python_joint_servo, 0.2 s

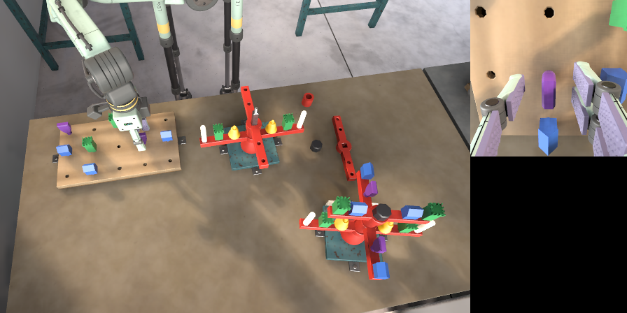R joints 76 105 -80 102 107 -96 -66, 674 -192 54, 0 0 -100, -100 -6 0, 48. Torso joints 584. Camera 1126 -23 776, -45 8 -89, 13 99 2
arm.servo_j([1.332, 1.836, -1.403, 1.777, 1.865, -1.676, -1.144])
arm.gripper.move(0.048)
torso.move(0.584)

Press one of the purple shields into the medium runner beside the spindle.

arm.servo_j([1.332, 1.837, -1.403, 1.776, 1.865, -1.676, -1.146])
